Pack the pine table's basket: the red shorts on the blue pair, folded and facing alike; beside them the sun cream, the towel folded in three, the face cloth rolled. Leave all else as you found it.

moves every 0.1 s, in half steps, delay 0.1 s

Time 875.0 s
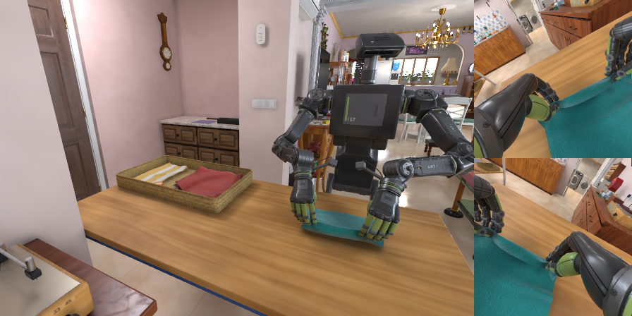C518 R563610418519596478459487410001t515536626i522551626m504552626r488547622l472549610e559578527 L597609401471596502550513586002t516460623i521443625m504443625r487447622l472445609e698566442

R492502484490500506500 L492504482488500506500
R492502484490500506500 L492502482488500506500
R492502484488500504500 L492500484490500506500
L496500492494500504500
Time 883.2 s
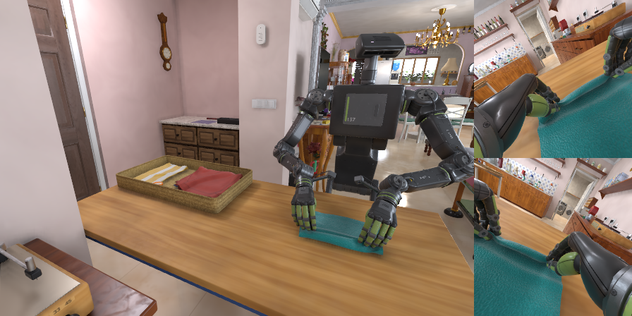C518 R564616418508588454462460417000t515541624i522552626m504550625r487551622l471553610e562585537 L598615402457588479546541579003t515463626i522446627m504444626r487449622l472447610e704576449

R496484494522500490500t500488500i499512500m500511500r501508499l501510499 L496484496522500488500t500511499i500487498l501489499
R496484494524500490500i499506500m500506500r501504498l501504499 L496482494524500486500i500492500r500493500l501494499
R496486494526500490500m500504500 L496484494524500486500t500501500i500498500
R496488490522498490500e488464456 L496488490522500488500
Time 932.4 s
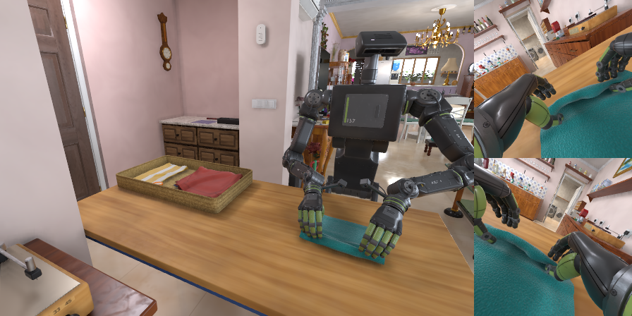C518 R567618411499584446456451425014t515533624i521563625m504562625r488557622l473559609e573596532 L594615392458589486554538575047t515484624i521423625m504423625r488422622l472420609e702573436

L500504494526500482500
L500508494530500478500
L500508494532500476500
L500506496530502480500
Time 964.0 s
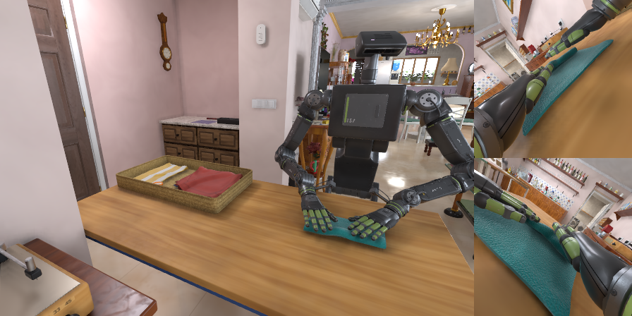C518 R575627428506588452487453412031t555604575i527644597m504655600r482645598l461622586e566594547 L610631422453587484575549545029t556396574i527355596m505349604r482354597l460377585e724585456

hold
hold
R498480498506504496500
R496464494512508492500
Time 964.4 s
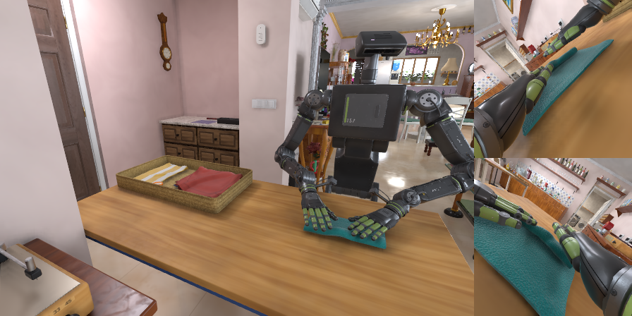C518 R575626427506589454486455412031t555604575i527644597m504655600r482645598l461622586e566594546 L610631422453587484575549545029t556396574i527355596m505349604r482354597l460377585e724585456

R494458490514510492500
R494460490514510492500
R494456490512510492500
R494458492514510492500
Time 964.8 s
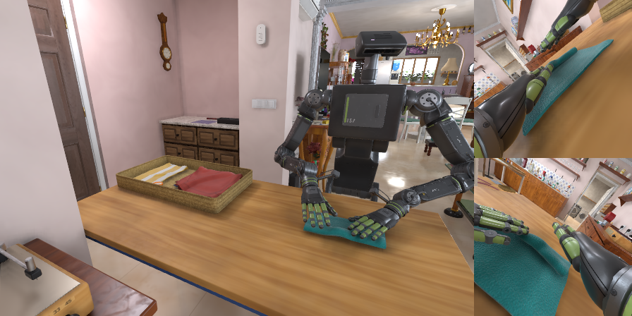C518 R574618425509592462477465409031t555604575i527644597m504655600r482645598l461622586e564593541 L610632422453587484575549545029t556396574i527355596m505349604r482354597l460377585e724585456

R494464490516512490500
R494468488518514488500
R492470490520514488500
R492468490520514488500
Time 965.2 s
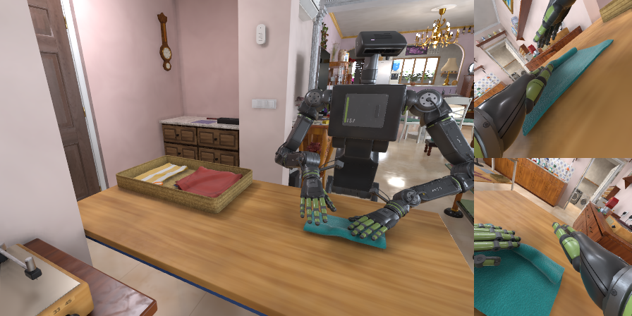C518 R573611423513595472466478408031t555604575i527644597m504655600r482645598l461622586e564592532 L610631422453587484575549545029t556396574i527355596m505349604r482354597l460377585e724585456

R492468490518514488500
R492470490518514488500
R492470490518514488500
R492472490518512490500
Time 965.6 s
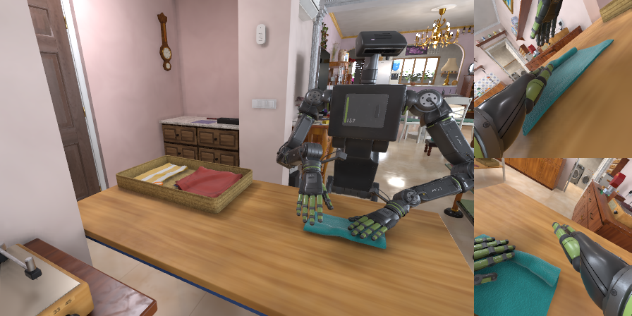C518 R571605421521597484455495411031t555604575i527644597m504655600r482645598l461622586e564588522 L610631422453587484575549545029t556396574i527355596m505349604r482354597l460377585e724585456

R496480494512508494500
hold
hold
hold
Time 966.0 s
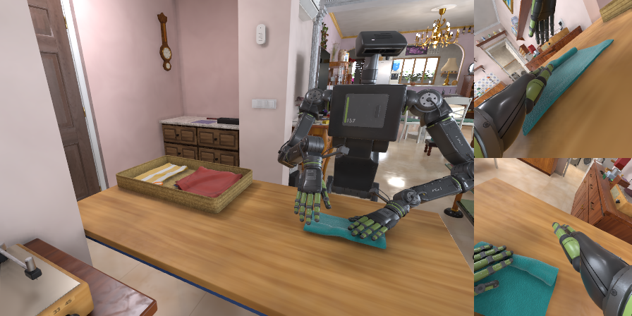C518 R570601420525596492450506414031t555604575i527644597m504655600r482645598l461622586e564585515 L610632422453587484575549545029t556396574i527355596m505349604r482354597l460377585e724585456

Rt503498501i500498502
Rt517484510i498490511m500494507r500498502
Rt522456528i496480518m500483516r502490510l501497503
Rt503427543i495473521m500463522r504476518l504495506
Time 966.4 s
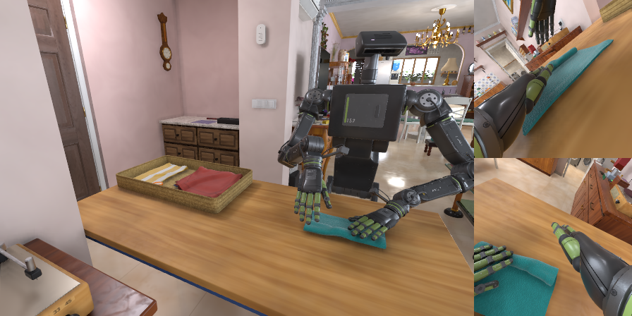C518 R570601420525597492450505414032t560601577i526641600m504654602r482644598l461622586e564585515 L610631422453587484575549545029t556396574i527355596m505349604r482354597l460377585e724585456

Rt461410541i496474516m500460517r504471519l508488512
Rt441423523i498483509m500473509l509487512
Rt453455506i499489505m500487502r502484506l506491508
Rt477479497m500495500r501491503l503495504
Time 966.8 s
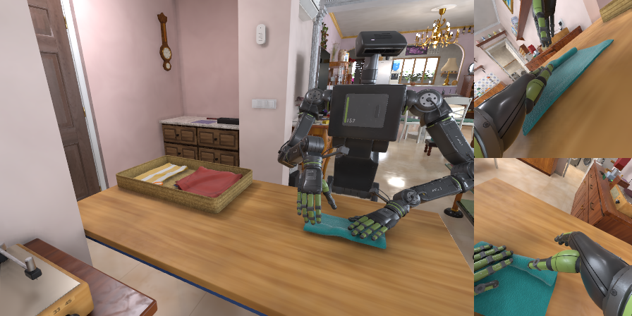C518 R570601420525597492450505414088t540509626i521610622m504612625r486616619l468612597e564585515 L610631422453587484575549545029t556396574i527355596m505349604r482354597l460377585e724585456

Rt491493498m500497500l502496503
Ri500499500
R500504506t498511501i500489501m500488500r500487500l502490506
R498516510498500500500t499511501i500488501
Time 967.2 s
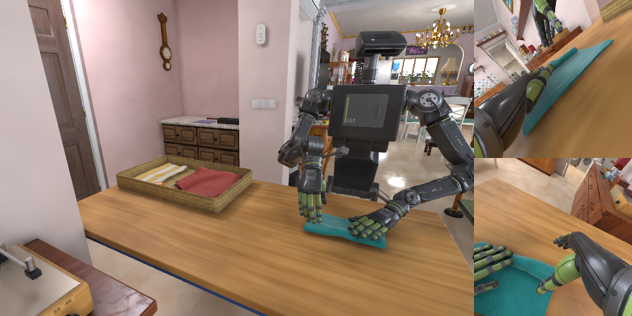C518 R570601420525597492450505414096t516488623i521605624m504607625r487607621l471605602e564585515 L610631422453587484575549545029t556396574i527355596m505349604r482354597l460377585e724585456

R496524514496500502500t500514501i500489500m500489500r500488500l500492504
R496526516496500502500t500502500i500502500m499500500r500496500l500496502
R498524516496500502500t500507500i500499500m500498500r500495500l500495502
R498524516496500502500t500503500i500496500m500495500l500497501
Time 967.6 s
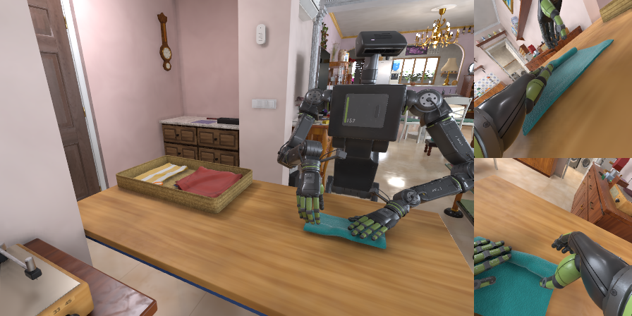C518 R570606422524597490450503413077t515502625i521593626m504595625r488593622l472595607e564587520 L610631422453587484575549545029t556396574i527355596m505349604r482354597l460377585e724585456

R498524512i500497500m500495500l500497501
R498522506i500497500m500495500
R498518502t500504500i500499500m500499500
R498518500498500500500t500500499i500498500m500499500
